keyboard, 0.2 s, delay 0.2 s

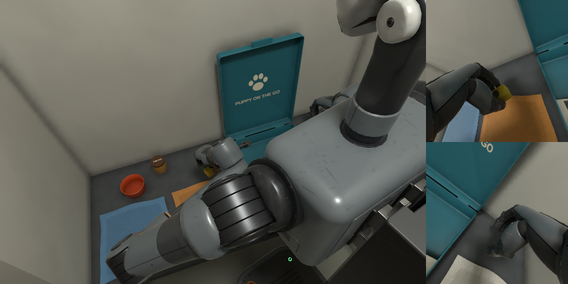R 358 810 775, 0 100 0, -31 0 95, 44, tips 17 17 124, 26 77 125, 6 77 125, -13 40 67. L -75 788 553, -1 100 0, 66 0 -75, 26, tips 17 -24 124, 25 -66 124, 6 -66 124, -13 -42 57. Base. Camera 930, -7 76 64, 100 9 0

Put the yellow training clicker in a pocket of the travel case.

L> d39 w7 e6 x15
